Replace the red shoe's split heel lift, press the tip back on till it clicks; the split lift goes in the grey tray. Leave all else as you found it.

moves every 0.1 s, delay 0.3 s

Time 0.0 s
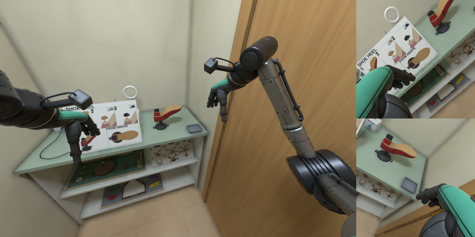C531 R537552350500600500482500598096t515488623i521606624m504606625r487607622l472604602e589567297 L435562316500600501517501401096t515512623i521394624m504394625r488393622l472396602e378552244

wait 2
Li501500500r500511501l500502501
Li502500500m501500500r500542494l502524507
Li502500500m502500500r502563467l506554496
Lr503549448l507560468
Lr502521458l504537455
Ll501510466
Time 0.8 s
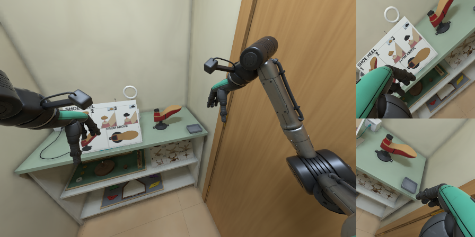C531 R537552350500600500482500598096t515488623i521606624m504606625r487607622l472604602e589567297 L435562316500600501517501401096t515512623i523395624m505394625r487425619l473412608e378552244

Ll500500487
Lr500500498l501500496
Lr500500498l501500498
Ri501500500r500489501l500498501 Lr500500498
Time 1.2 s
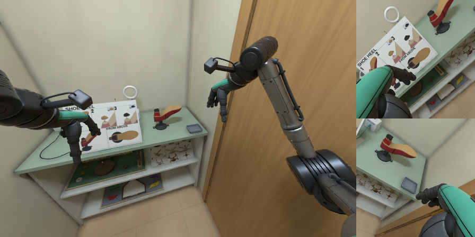C531 R537552350500600500482500598096t515488623i521606624m504606625r487607622l472604602e589567297 L435562316500600501517501401096t515512623i523394624m506394625r490461570l478462563e378552244

Ri502500500m501500500r500458494l502476507 Lr500500498
Rm502500500r502437467l506446496 Ll500499499
Rm502500500r503451448l507440468
Ri501500500r502479458l505463455 Lr500499499l500499499
Rl501490466
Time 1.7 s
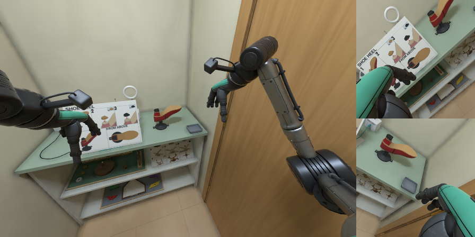C531 R537552350500600500482500598096t515488623i523605624m505606625r487575619l473587608e589567297 L435562316500600501517501401096t515512623i523394624m506394625r490461568l479462561e378552244

hold
Rr500500498l500502495
Rr500500498l500501497 B501500500
Rr500500498l501500498 B504501501
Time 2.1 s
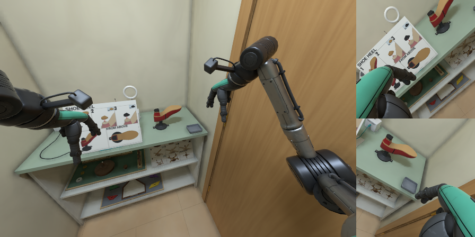C531 R537552350500600500482500598096t515488623i524605624m506606625r490539571l479538566e589567297 L435562316500600501517501401096t515512623i523394624m506394625r490460567l479461560e378552244

Rr500500498 B508502502
B512503503
B516504505
Rr500501499 B520506506
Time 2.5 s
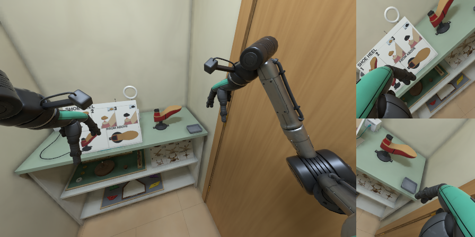C531 R537552350500600500482500598096t515488623i524605624m506606625r490539568l478539560e589567297 L434562316500600501517501401096t515512623i523394624m506394625r490460567l479461560e378552245

B523507506
B526507507
B530508508
B533509509
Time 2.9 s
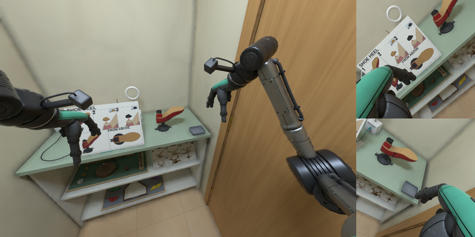C531 R537552350500600500482500598096t515488623i524605624m506606625r490540567l479539560e588567299 L434562316500600501517501401096t515512623i523394624m506394625r490460567l479461560e377552245

B535510510
B538511511
B540511511
B542511511
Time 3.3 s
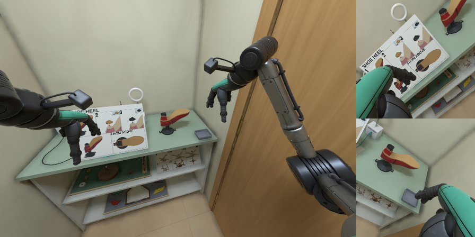C531 R537552350500600500482500598096t515488623i524605624m506606625r490540567l479539560e589567297 L434562316500600501517501401096t515512623i523394624m506394625r490460567l479461560e378552245

B543512512
B544513512
B544513512
B545512512
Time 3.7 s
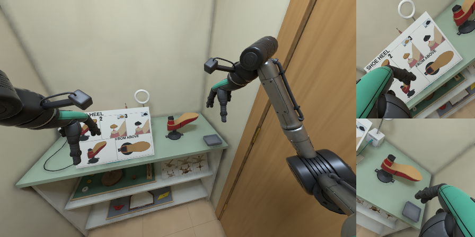C531 R537552350500600500482500598096t515488623i524605624m506606625r490540567l479539560e589567297 L435562316500600501517501401096t515512623i523394624m506394625r490460567l479461560e378552244

B545512513
B545512513
B544513512
B543512511
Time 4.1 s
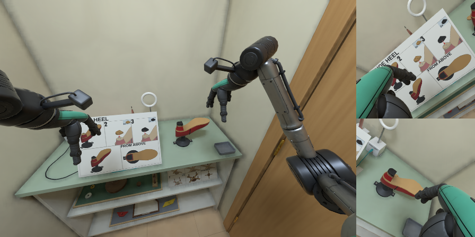C531 R537552350500600500482500598096t515488623i524605624m506606625r490540567l479539560e588567300 L435562316500600501517501401096t515512623i523394624m506394625r490460567l479461560e377552246

B541511511
B539511511
B537511510
B534509510
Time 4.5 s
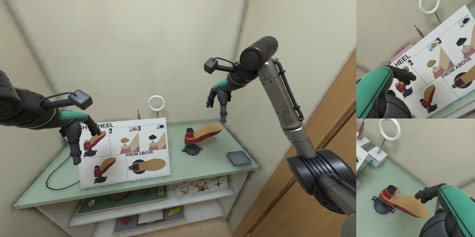C531 R537552350500600500482500598096t515488623i524605624m506606625r490540567l479539560e589567297 L435562316500600500517500401096t515512623i523394624m506394625r490460567l479461560e378552244

B532508509
B529508508
B525507507
B521506506
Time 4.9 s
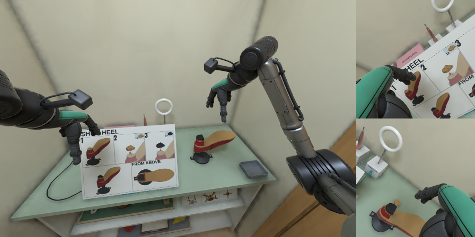C531 R537552350500600500482500598096t515488623i524605624m506606625r490540567l479539560e588567298 L435562316500600500517500401096t515512623i523394624m506394625r490460567l479461560e378552245

B518505505
R501499498 B515504504
B511503503
B506502502
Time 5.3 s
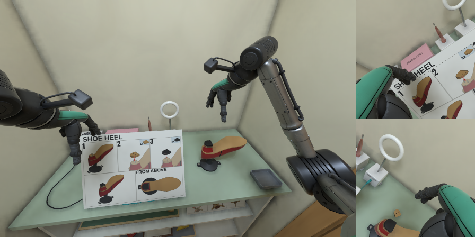C531 R537552350500600500482500598096t515488623i524605624m506606625r490540567l479539560e589567296 L435562316500600500517500401096t515512623i523394624m506394625r490460567l479461560e378551244

hold
hold
hold
hold
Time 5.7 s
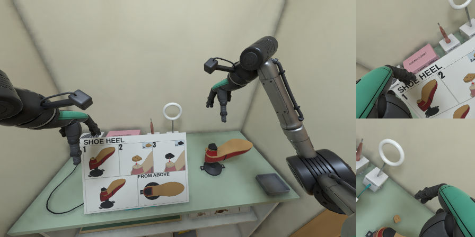C531 R537552350500600499482501598096t515488623i524605624m506606625r490540567l479539560e589567296 L435562316500600500517500401096t515512623i523394624m506394625r490460567l479461560e378552243

hold
hold
hold
hold
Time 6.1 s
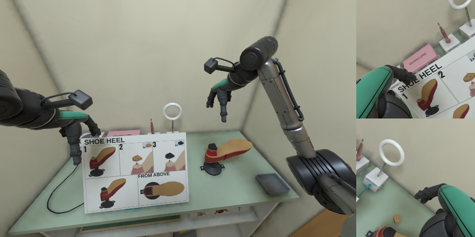C531 R537552350500600500482500598096t515488623i524605624m506606625r490540567l479539560e589567297 L435562316500600501517501401096t515512623i523394624m506394625r490460567l479461560e378552245

B500500498
B500500487
B500500470
B500500458
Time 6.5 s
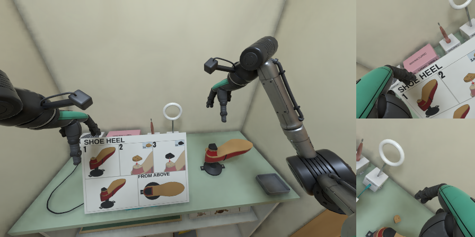C531 R537552350500600500482500598096t515488623i524605624m506606625r490540567l479539560e589567297 L435562316500600501517500401096t515512623i523394624m506394625r490460567l479461560e378552244

B500500456
B500500466
hold
hold
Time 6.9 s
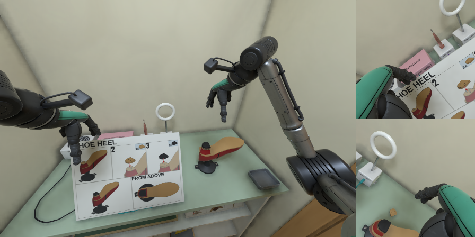C531 R537552350500600500482500598096t515488623i524605624m506606625r490540567l479539560e589567297 L435562316500600501517500401096t515512623i523394624m506394625r490460567l479461560e378552244

hold
hold
hold
R502501500i500498501 L503499501i500502501
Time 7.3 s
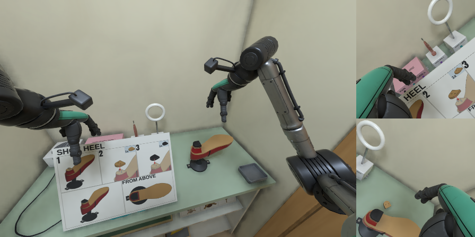C531 R537552350500600500482500598096t515488623i524605624m506606625r490540567l479539560e589567297 L435562316500600501517500401096t515512623i523394624m506394625r490460567l479461560e378552244

R507506499t500506501i500491501m500494500e512500493 L510499504t500494501i500509501m500506500
R513513498t500511501i500486501m500488500e525499485 L519499509t500489501i500514501m500512500
R522524497t500512501i500488500m500488500e540497472 L532499516t500488501i501512500m500512500
R530532497t500513500i500490500m500488500e549493461 L543499521500499500500t500487500i501510500m500512500
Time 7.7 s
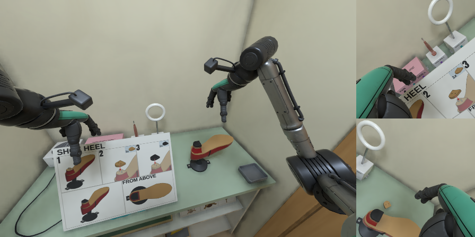C531 R537552350500600500482500598096t515488623i524605624m506606625r490540567l479539560e589567297 L435562316500600501517500401096t515512623i523395624m506394625r490460567l479461560e378552245

R536536496t500512500i500496500m500488500e547494454 L550498523t500488500i500504500m500512500e531491547
R537538495t500506500i500496500m500495500 L551498524500499501500t500494500i500504500m500505500e531481543
R535537495t500505500i500496500m500495500e530501454 L550498524t500495500i500504500m500505500e533478539
R534537495t500501500i500501500m500499500e524501456 L549499524501499500500t500499500i500499500m500501500e538485536
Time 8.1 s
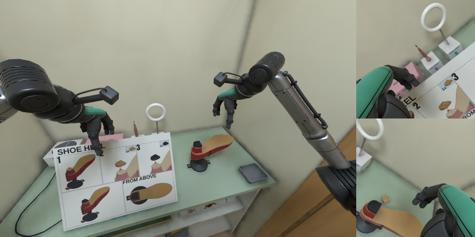C531 R546561349500600500482500598074t515502624i524589626m506592625r490540567l479539560e604566286 L447562322501600500517500401074t515498624i524411626m506408625r490460567l479461560e387554259

R533536496t500511500i500496500m500494499r500500498l500501499e518502459 L549498525501498500500t500489499i499504500m500506499r500500498l500500499e541490534
R531534496t500501500i500498500m500498500r500500499l500501500e511508465 L550498525t500499500i500502500m500501500r500500499l501500500
R525527497t500508500i500496500m500495500r500500499l500500499 L551499525501499499500t500492500i500505500m500505500r500500499l500500499
R517518498t500496500i500500499m500501501r500500501l500500501 L551499525501499499500t500504501i501500500m500499501r500500501l500500501
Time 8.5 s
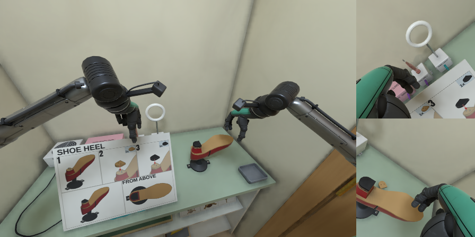C531 R561577347499600500482500598060t515510624i524585626m506584625r490540567l479539560e618565267 L468561333499600500519500402060t515490624i524415626m506416625r490460567l479461560e401546276

R508509498500500499500m500502500 L550499524501499500500t500504500e546478517
Ri500501500 L549498525501499500500t500505500i500499500e545468512
R500500499 L548498525501498499500e547475508
L549502524e552480505
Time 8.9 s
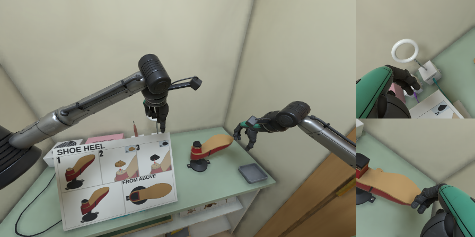C531 R571588346499600500483500598050t515516625i524582625m506580625r490540566l479539559e620569255 L490561343500600499521499402050t515484625i524418626m506420625r490460566l479461559e421543288

L547512523501499499500e550484501
L543521522e548491498
L533536517501499499500e538508498
L522544512e526516499
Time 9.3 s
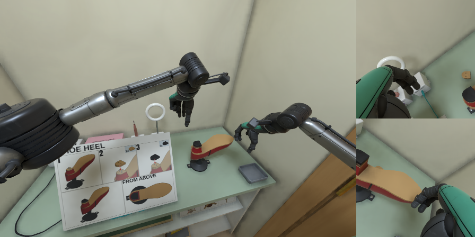C531 R572589345500600500483500598057t515511624i524583625m506583625r490540566l479539560e620570255 L511561353499600499522499403057t515489625i524417626m506418626r490460566l478461560e442532291

L510551506501499499500
L503549503
L500540500
L500527500l500500499
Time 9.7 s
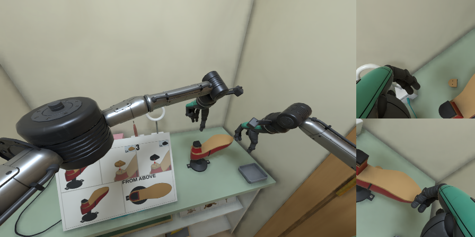C531 R572589345500600500483500598057t515511624i524583625m506583625r490540566l479539560e620570255 L525574360499600499524499403057t515489625i524417626m506417626r490460566l478461560e459533290

L500513500
hold
hold
hold
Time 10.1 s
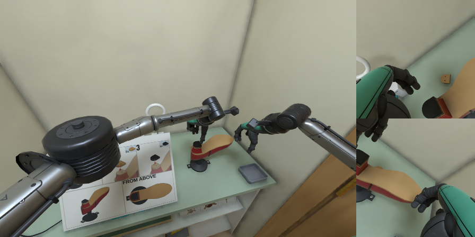C531 R572589345500600500483500598057t515511624i524583625m506583625r490540566l479539560e620570255 L527591361500600500525500403057t515489625i524417626m506417626r490460566l478461560e460541291

hold
L501506501t500497500i500502500m500503500
L502512501t500495500m500503499
L503517501500501500500t501481498i499509499m500510498r500500498l501500499
L503518501t500498500i500503500m500502500r500500499l501500500
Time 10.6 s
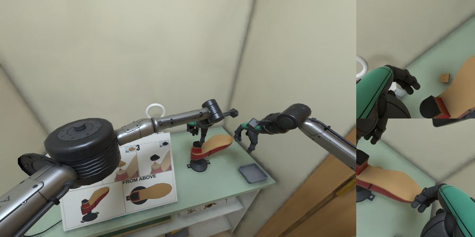C531 R572589345500600500483500598057t515511624i524583625m506583625r490540566l479539560e620570255 L527592361500600500525500403057t515489625i524417626m506417626r490460566l478461559e460542291

L502516500t501487498i500508499m500507499r500500499l500500499
L500512499501500500500t499507500i500498500m500497500r500500501l500500501
L500507499m500497500
Lt499509501
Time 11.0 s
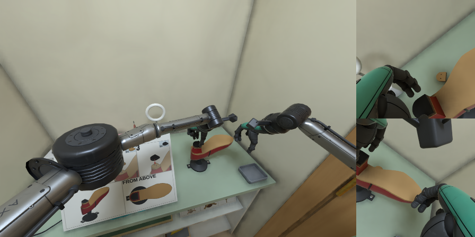C531 R572589345500600500483500598057t515511624i524583625m506583625r490540566l479539560e620570255 L528599362500600500524500403038t516478624i523424625m506425625r490460565l479461559e462545290

Lt500504501
L500499500
hold
hold
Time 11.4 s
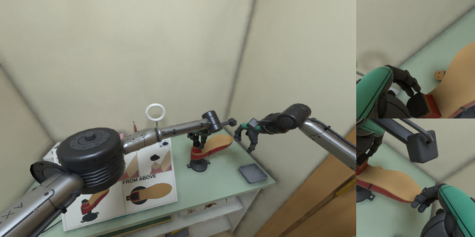C531 R572589345500600500483500598057t515511624i524583625m506583625r490540566l479539560e620570255 L528602361500600500524500403048t515485625i523422625m506422625r490460566l479461560e462547290

hold
L500499500
hold
L500499500
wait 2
Lt500494499i500505500m500504500
hold
Lt500494500m500504500
Li500504500m500504500
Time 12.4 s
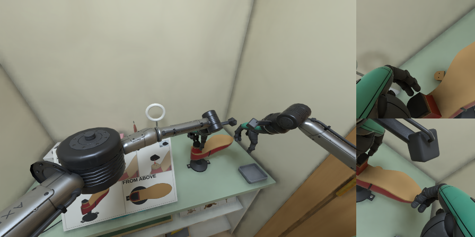C531 R572589345500600500483500598057t515511624i524583625m506583625r490540566l479539560e620570255 L528602362500600500524500403046t515484625i523423625m506423625r490460566l479461560e462547290

Lt500497500i500504500m500504500
Lt500496500i500504500m500504500
Lt500496500i500499500m500499500
Lt500493498i500503499m500503499
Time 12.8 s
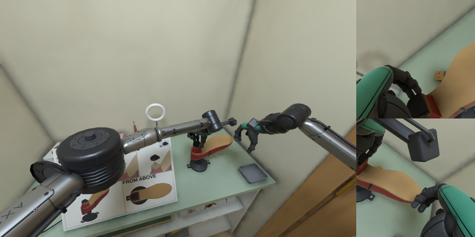C531 R572589345500600500483500598057t515511624i524583625m506583625r490540566l479539560e620570255 L528602362500600500524500403036t515478624i523428625m506427625r490460566l479461560e462547290

Lt502476493i499513497m500511496r500500497l500500498
Lt504463485i498522494m500520493l501500497
L500497500t505459481i497524492m499522491r500500497
L500493500t505458480i497524492m499522491r500500497l501499497
L500489499r500500497
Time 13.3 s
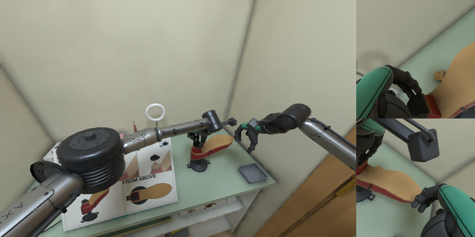C531 R572589345500600500483500598057t515511624i524583625m506583625r490540566l479539560e620570255 L528602362500600500524500403031t515475624i524429625m506429625r490460566l479461559e462547290

L499486499r500500497l500500498
L499489499r500500497l500500498
L500490500
L500493500r500499497l500499498
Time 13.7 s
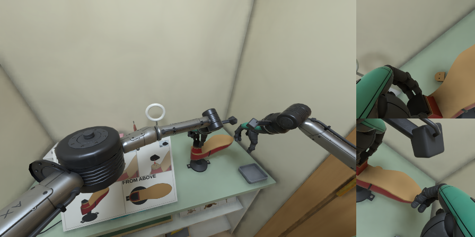C531 R572589345500600500483500598057t515511624i524583625m506583625r490540566l479539560e620570255 L528599361500600501524501403029t515474624i523430625m506430625r490460561l479460555e461545290

L500496500
hold
Lr500499499l500499499
hold
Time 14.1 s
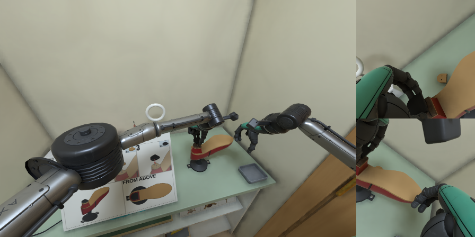C531 R572589345500600500483500598057t515511624i524583625m506583625r490540566l479539560e620570255 L528596361500600500524500403029t515474624i523430625m506430625r490460558l479460553e461544290

L500495499t504465485i498520494m500518493r499499499l500499499
L499486498t503472490i499516496m500514495r499499499
L492481489t502477493i499513497m500511497
L483483473t501481495i499511498m499510498r500499499
L474487461t501483496i499510498m499509498
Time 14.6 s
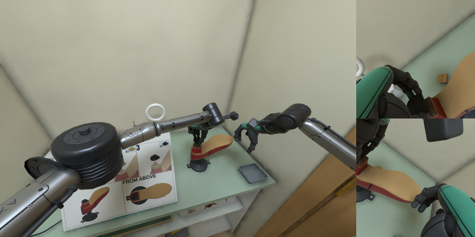C531 R572589345500600500483500598057t515511624i524583625m506583625r490540566l479539560e620570255 L528594361500600500524500403030t515474624i523430625m506430625r490458556l478458551e461543291

L470490455499500500500t501485496i499509498m500508497r500499500e452494501
R494499502 L468492454t502485496i499508498e455495498
R486499505 L466493455498500500500t502486497i499507499m500506498e456496495
R476498509500499500500 L463492459t501487497e456497492
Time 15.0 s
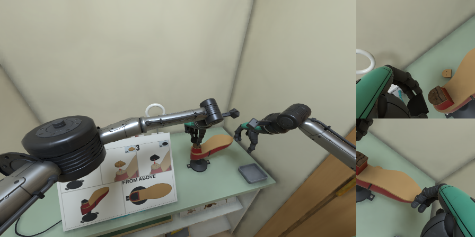C531 R572589345500600500483500598057t515511624i524583625m506583625r490540566l479539560e620570255 L522588352500600501524501403031t515476624i524430625m506430625r490457556l478458551e448541292

R464498512 L457491465i499506498e454497488
R455497515500498501500 L452490472i499506498m500505498e451496483
R450496517501497501500 L448489479t501488497
R448496518501497500500 L447489486
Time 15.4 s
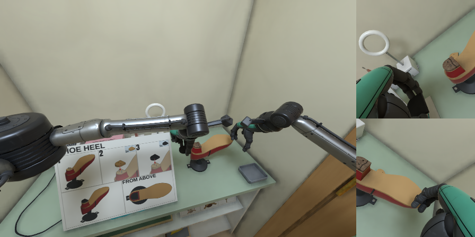C531 R566589347500600500482500598057t515511624i524583625m506583625r490540566l479539560e619567260 L507584333500600501523501403031t515476624i524430626m506430625r490457556l478458551e429539290

R448497517501497500500 L448490492
R451500516 L456491496t501488498
R455507515500498500500 L468493498
R467513511 L481496499
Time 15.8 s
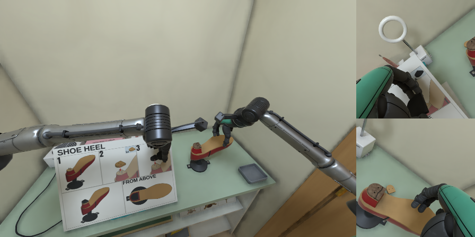C531 R544588356500600500478500598057t515511624i524583625m506583625r490540566l479539560e604575280 L484579324500600501523501403031t515476624i524430625m506430625r490457556l478458551e404538279

R484516506
R497514502501500501500
L501499500
hold
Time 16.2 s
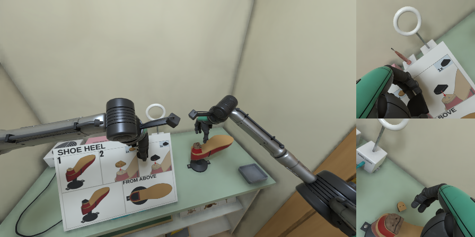C531 R527591361500600499476501597057t515511624i524583625m506583625r490540566l479539560e593579288 L472577323500600501523500403031t515476624i524430625m506430625r490457556l478458551e397538272

hold
R499500500
L500500500
hold
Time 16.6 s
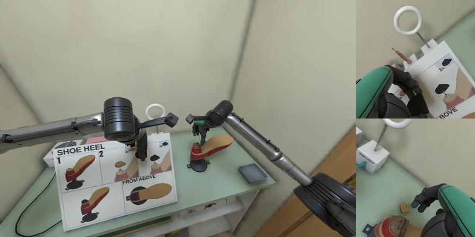C531 R527594361500600500476500597057t515511624i524583625m506583625r490540566l479539560e593580287 L472577323500600500523500403031t515476624i524430625m506430625r490457556l478458551e396538273

L501501500
hold
hold
hold
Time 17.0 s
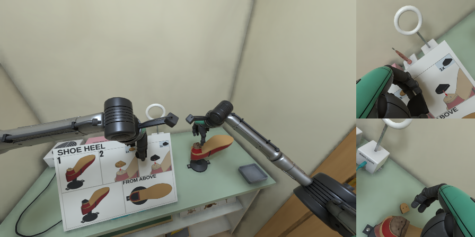C531 R527594361500600500476500597057t515511624i524583625m506583625r490540566l479539560e593580287 L472577323500600500523500403031t515476624i524430625m506430625r490457556l478458551e396538273

R499506499t500504500i500495500m500495500
R498514499t500505500i500498500m500498500r500500499l500500499
R497519500t500502500i500499500
R498520500500501499500t500501500i500499500m500499500
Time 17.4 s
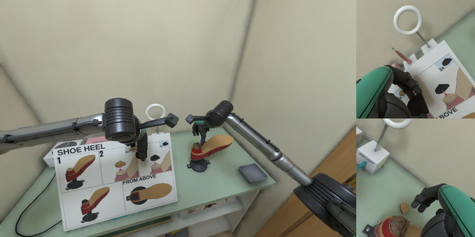C531 R527595361500600500476500597055t515512625i524582625m506582625r490540566l479539560e593580287 L472577323500600500523500403031t515476624i524430625m506430625r490457556l478458551e396538273

R499517500t500505500i500496500m500496500r500500499l501500499
R499513500t500501500i500499500m500499500r500500501l501500500
R500507500t500506499i500497499m500497499r500500499
Rt500498500i500501500m501500500r500500501
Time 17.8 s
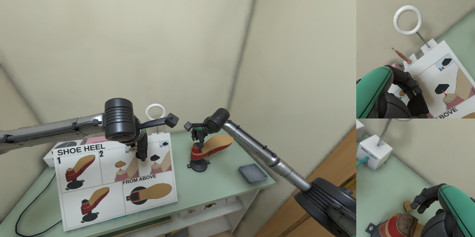C531 R526603361500600500476500597048t515516625i524579625m506579625r490540565l479539559e593582285 L472577323500600500523500403031t515476624i524430625m506430625r490457556l478458551e396538273

Ri500501500
R500500499m500501500
Rt500503500i500497500m500497500
Rt500505500i500495500m500495500
